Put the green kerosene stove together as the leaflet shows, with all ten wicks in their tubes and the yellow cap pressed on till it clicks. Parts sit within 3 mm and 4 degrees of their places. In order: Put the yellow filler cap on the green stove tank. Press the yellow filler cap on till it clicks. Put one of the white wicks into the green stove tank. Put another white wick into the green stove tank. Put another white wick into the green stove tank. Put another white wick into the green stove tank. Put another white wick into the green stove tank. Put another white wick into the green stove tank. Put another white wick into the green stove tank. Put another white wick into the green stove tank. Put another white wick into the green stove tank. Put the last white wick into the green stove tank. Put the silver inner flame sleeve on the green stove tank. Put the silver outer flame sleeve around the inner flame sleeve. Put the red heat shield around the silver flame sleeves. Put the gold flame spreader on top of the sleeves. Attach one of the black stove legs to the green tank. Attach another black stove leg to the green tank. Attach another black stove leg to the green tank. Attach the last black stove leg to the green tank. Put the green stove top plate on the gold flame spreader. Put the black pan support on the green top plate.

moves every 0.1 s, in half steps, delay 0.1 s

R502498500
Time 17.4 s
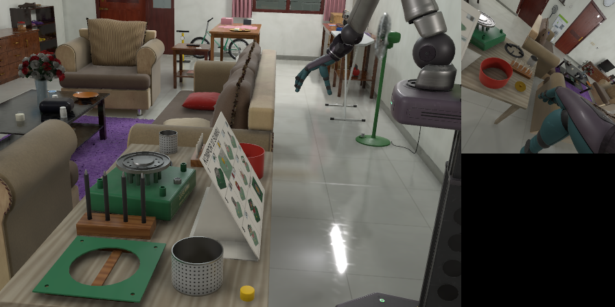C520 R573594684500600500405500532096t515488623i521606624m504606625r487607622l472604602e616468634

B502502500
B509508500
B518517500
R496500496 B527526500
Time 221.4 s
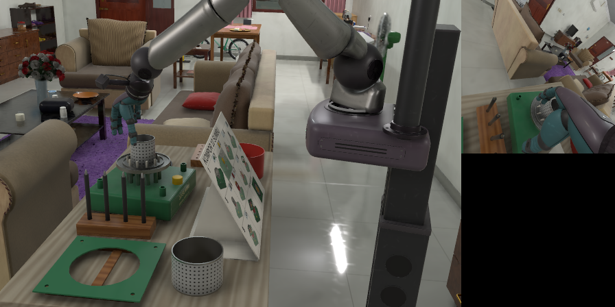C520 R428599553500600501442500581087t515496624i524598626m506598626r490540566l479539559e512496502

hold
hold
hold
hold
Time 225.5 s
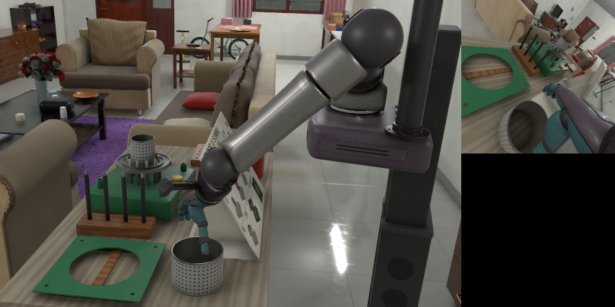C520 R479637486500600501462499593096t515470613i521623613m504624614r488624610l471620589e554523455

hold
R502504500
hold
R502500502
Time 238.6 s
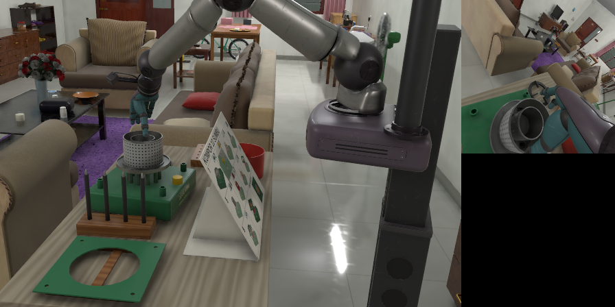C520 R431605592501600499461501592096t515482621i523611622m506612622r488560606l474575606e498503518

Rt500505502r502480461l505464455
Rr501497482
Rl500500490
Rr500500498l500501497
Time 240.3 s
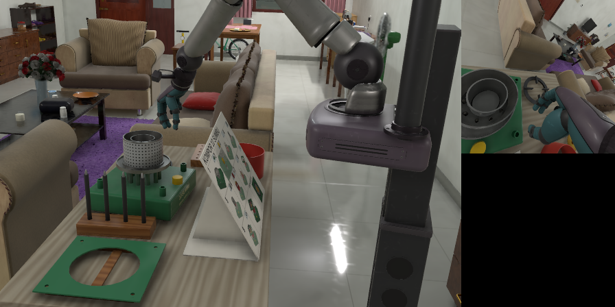C520 R453609614512599494431513571029t515525625i523568626m506570626r490540566l478539559e511488559

R596534598490454490500t500502500i500499500
R596536598490456490500
R596538596490456490500i500501500
R596538596490456490500
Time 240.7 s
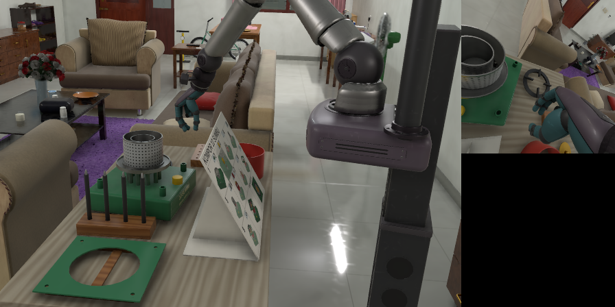C520 R467615629521598493417521552024t515527625i523566626m506567625r490540566l478539559e526491586

R596540594490456490500
R596542592490456490500
R588552582492460490500
R570572566494468492500
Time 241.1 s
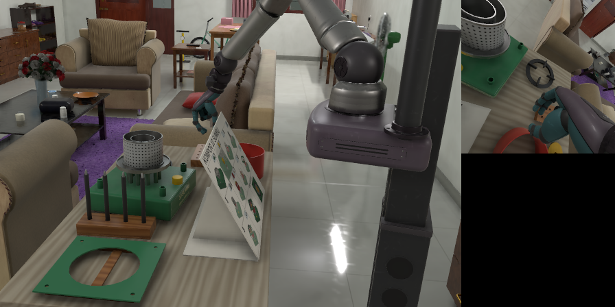C520 R483622646529596493408530527025t515527625i523566625m506567625r490540566l478539559e545503608

R548582544496478494500
R528580524
R514560510
R506534502500498500500
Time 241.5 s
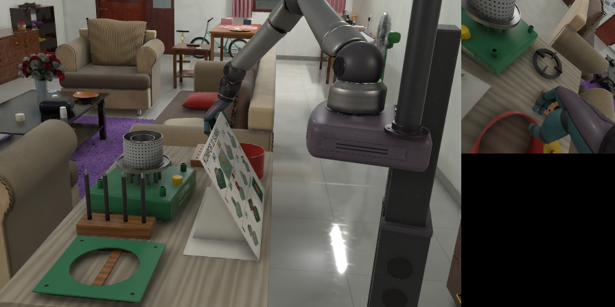C520 R491633653533594495407533515025t515527625i523566625m506567625r490540566l478539559e547512614

hold
hold
hold
hold
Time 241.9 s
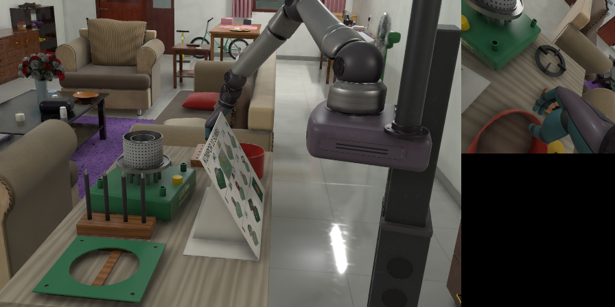C520 R491637654533594495407533514025t515527625i523566625m506567625r490540566l478539559e547516615

hold
hold
hold
hold
R500498494
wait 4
R498510496t500506499i500495500m501496500
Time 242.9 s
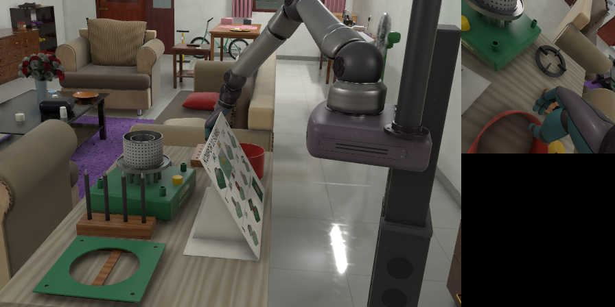C520 R491637653533594495407533514025t515527625i523566625m506567625r490540566l478539559e547516615

R498524494
R498536494t500506500i500495500m500496501
R500538496i500495500m500496500
R500530498t500503500i500495500m500495500
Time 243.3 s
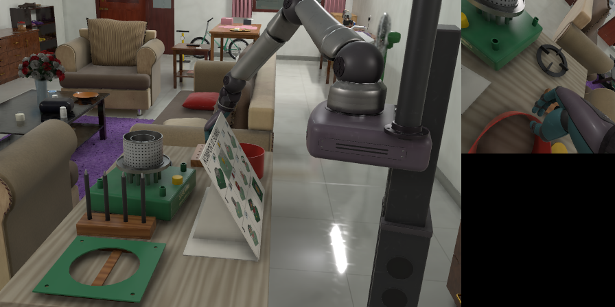C520 R491642653533594495407533514013t515533624i523560625m506562625r490540566l478539559e546519616

Rt500504500i500495500m500495500
Rt500505500i500495500m500495500
Ri500495500m500495500
Rt500505500i500495500m500495500
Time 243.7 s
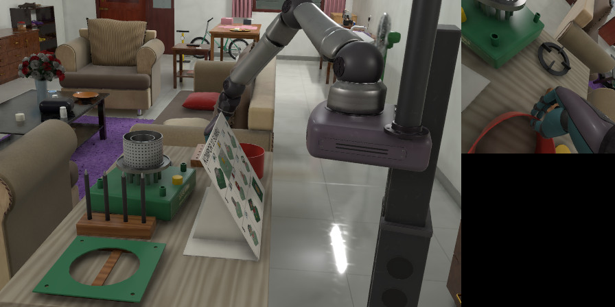C520 R490644653533594495407533514003t515537625i524555626m506556625r490540566l478539559e546521617

Rt500505500m500495500
Rt500503499i499497499m500499499
Rt501510496i499495497m499496497r500500498l501500499
Rt502517493i498492496m499493496r500500497l501501497
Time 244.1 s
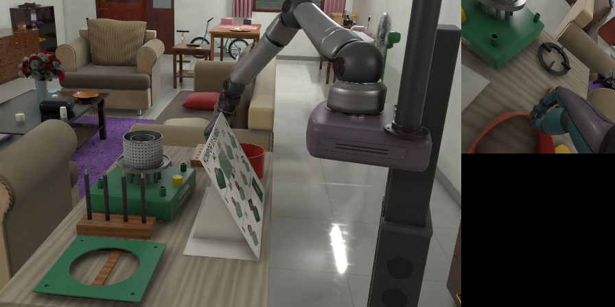C520 R490644653533594495407533514000t515538625i524553626m507554626r490540566l478539559e546521616

Rt502518492i498491496m499493496r500500497
R502494498t502517493m499492496r500500497l501500497
R502480498r500500497l501500498
R500458498r500500497l500500498
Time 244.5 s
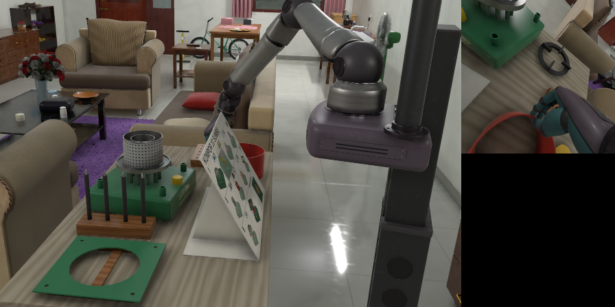C520 R491644653533594495407533514000t515540624i524552625m506553625r490540562l479540556e546521617

R496424496r500500497l500500498
R492392494500502500500
R482368494500506500500r500501497l500501498
R470356490500510498500
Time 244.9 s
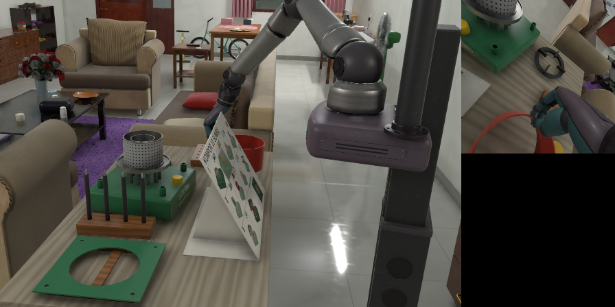C520 R490630653532595495407533515000t515540624i524552625m505553625r490540559l479540553e547511613

R452356488500516498500
R434362484498520498500r500501499l500501499
R416380480498526498500
R406398478498528498500
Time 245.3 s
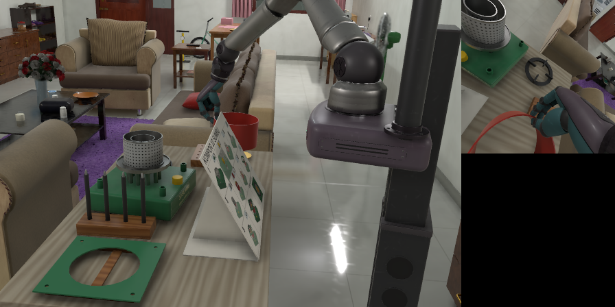C520 R481609651532594491409533524000t515540624i524552625m505553625r490541557l478541552e543499605

R412424478500528498500r500501499
R424448482500524498500
R434464484500522498500
R436470484500520498500
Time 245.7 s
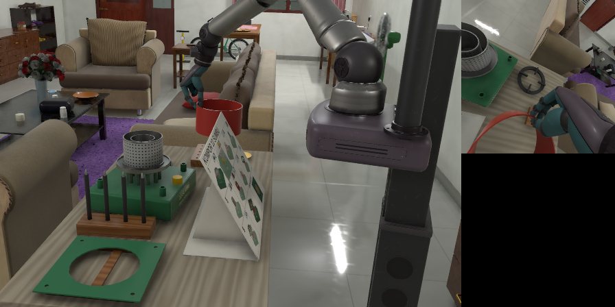C520 R468600648531594487413534536000t515540624i524552625m505553625r490542556l478542551e535496598

R420468474500528498500
R402460464500534498500
R388452450500542498500
R384446436500548498500
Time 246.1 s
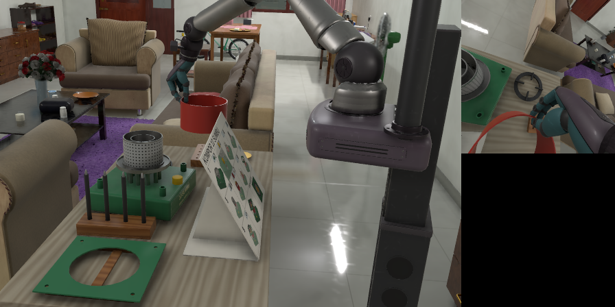C520 R454595643529594481421535550000t515540624i524552625m505553625r490542556l478542551e525497592

R390444422498552498500
R398442412498552498500
R410442402498552498500
R422442394498552498500
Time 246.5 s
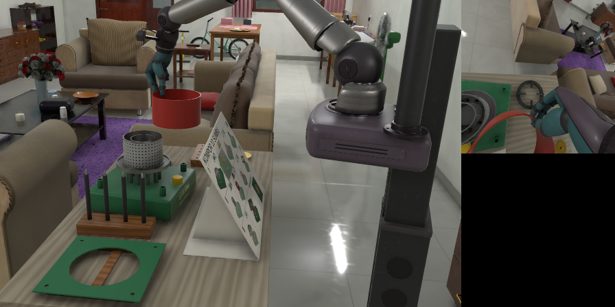C520 R439587632525593474435536567000t515540624i524552625m505553625r490542556l478542551e516497583

R432448394498550498500
R442460402498546498500
R456494422500536498500i497490496r499501500l500500499
R468528442500528498500
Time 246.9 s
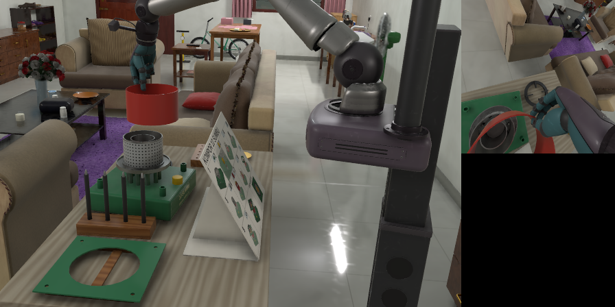C520 R428580616518593468455536581000t515540624i524552625m505553625r490542556l478542551e510496571

R482550466
R492552484498508500500
R500538494
hold
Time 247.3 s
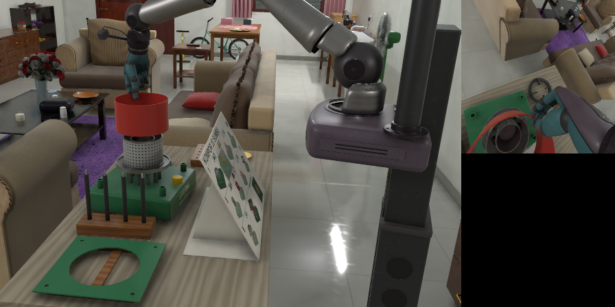C520 R425587610515593467463536585000t515540624i524552625m505553625r489543556l478542551e505498566

hold
hold
hold
hold
hold
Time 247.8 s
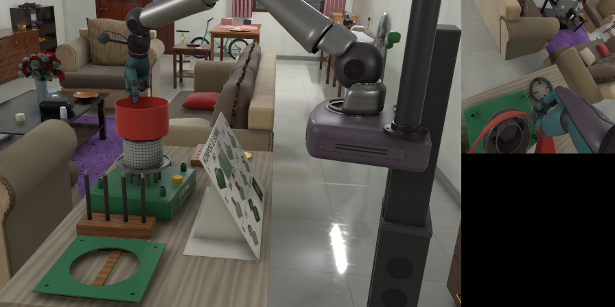C520 R425589610515593467463537585000t515540624i524552625m505553625r489543556l478542551e505499566

hold
R504498502
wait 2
R502512502
R500528502
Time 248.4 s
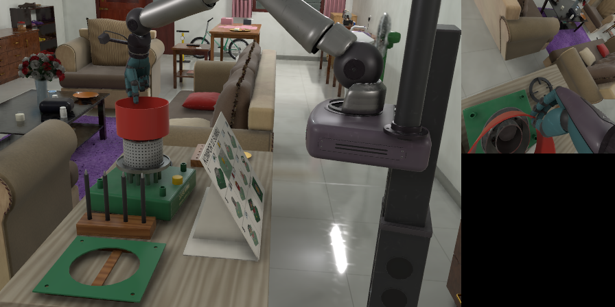C520 R425589610515593467463537585000t515540624i524552625m505553625r489543556l478542551e505499567

R500554502
R500576502
R502586500
R502586500
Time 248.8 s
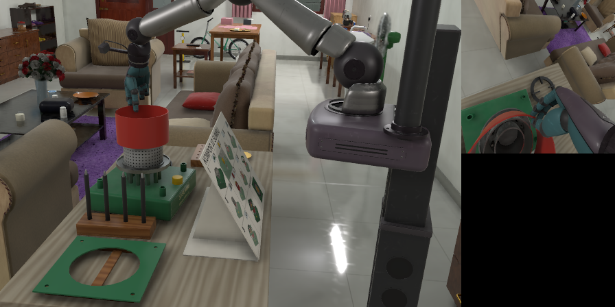C520 R424597610515593466463537585000t515540624i524552625m505553625r489543556l478542551e503503567

R504570500500500502500t501517493m500493497
R504552500
R504538500
R502528500
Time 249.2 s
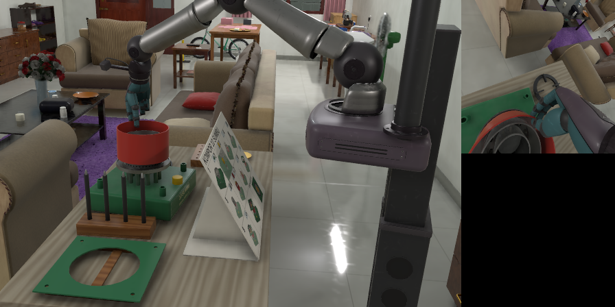C520 R425609610515593467462536585000t515540624i524551625m506553625r489543556l478542551e500508568

R502522500
R502518500
R502512500
hold
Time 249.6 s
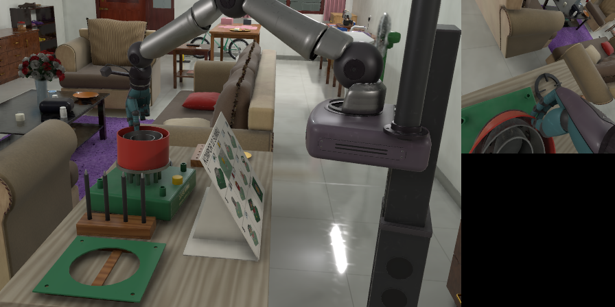C520 R424613610514593467462536585000t515540624i524551625m506553625r489543556l478542551e499510569

hold
hold
hold
Rt500501500i500504501m501504500l501500500
Rt500501500
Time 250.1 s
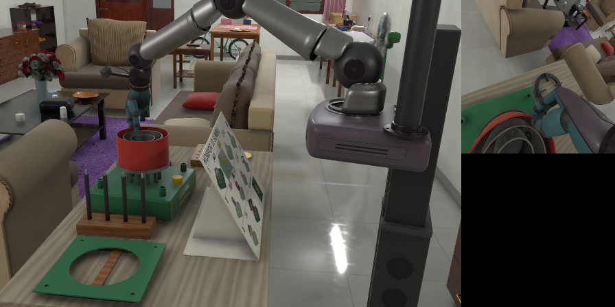C520 R424613610514593467462536585000t515539624i524551625m506552625r489543556l478542551e499511569

Rt500501500
Rt500501500i500504501m500504500
R504500500m500504500
Ri501503500m500504500
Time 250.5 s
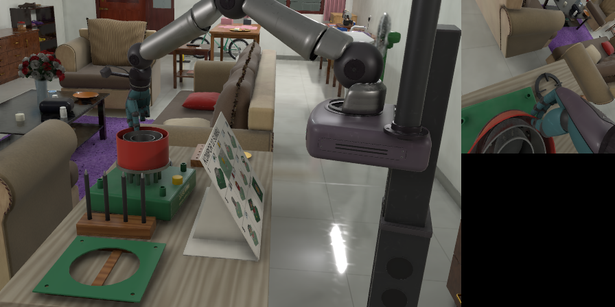C520 R424613610515593466462537585004t515538625i524557626m506558625r489543556l478542551e499511569

Ri501503500m500503500
R502498500i501503500
Ri501503500
hold
Ri500500499
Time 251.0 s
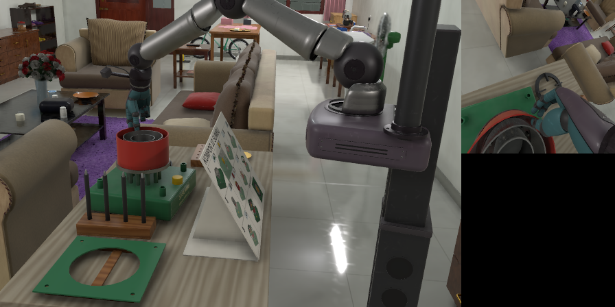C520 R425613610515593466462537585007t514539625i525561626m506561625r489543556l478542551e499511569

Ri500499499
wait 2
R502490500
R502478500
R502462500
R502452500
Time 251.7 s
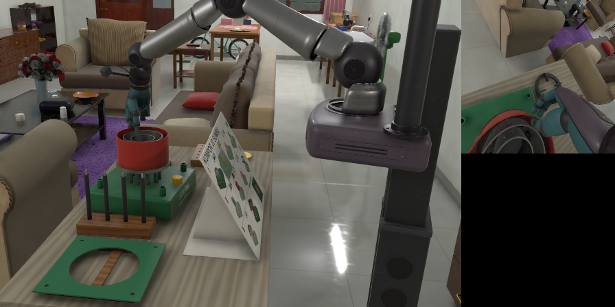C520 R424612610515593466462537585007t514539625i525560625m506561625r489543556l478542551e499511569

R502454500
R504462500
R504476500i499502500m499501500
hold
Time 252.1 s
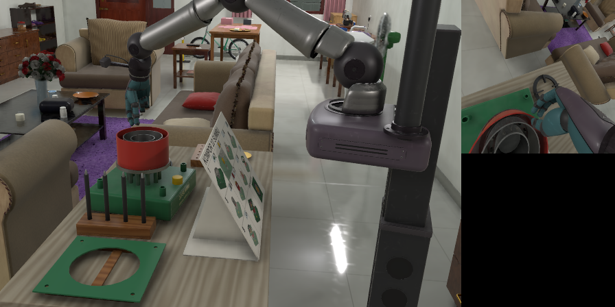C520 R425605610514593466462537585007t515539624i525560625m506561625r489543556l478542551e501507568

R502494500i499502500m498502500
Ri498502500m499501501
Rm499501501
Ri498501500
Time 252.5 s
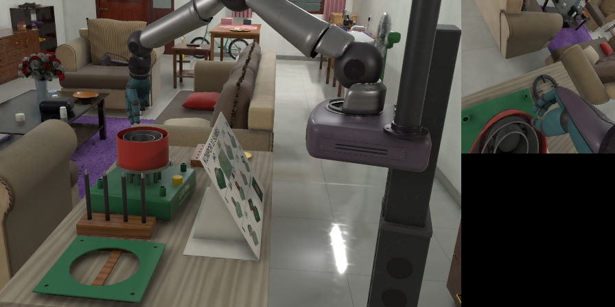C520 R425604610515593466462537585009t515539624i523563625m505563625r489543556l478542551e501506568

hold
Rt500495501i499506502m500497497
Rt500479503i498518503m501485485r500499501
Rt500465502i496533500m501482468r500500503l501499502
Rt501462499i495534496m501485459r500499505l501498505
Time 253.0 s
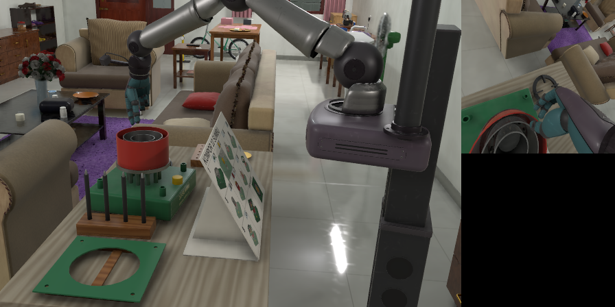C520 R424604610515593466462537585030t515521627i520582628m505548608r490542557l478541551e501506568

Rt501470497i496523496m501495467r500498508l500499505
Rt500480496m501500483l500499504
Ri499503499m500501493
Rr500500502l500500502
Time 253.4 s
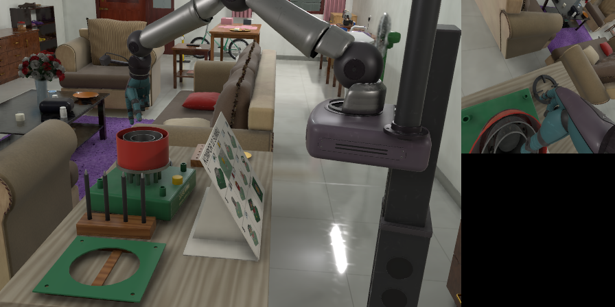C520 R424604610515593466462537585069t515490624i516605624m506544576r490540565l478540556e501506568

Rm500500499
Rt500501500i499498500l501500502
R508494504502502500500t500511502i499482502
R514486512502504500500t500513501
R534490528504508500500t500514501i500485501
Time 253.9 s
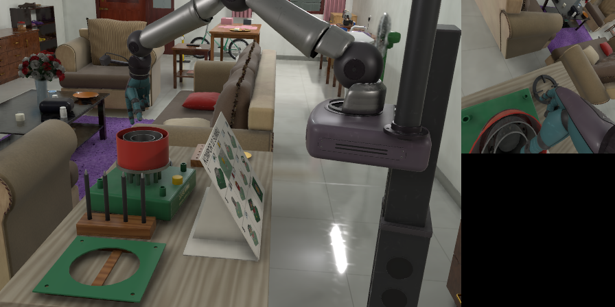C520 R425604611514593467463536585060t515494624i515594625m506544575r490540566l479539559e501506568

R556504548506514500500t500511500i500489500
R580524570510522500500t500511500i500490500e520484518
R596538584512526500500t500512500i500489500
R608544594514528500500t500511500i500490500
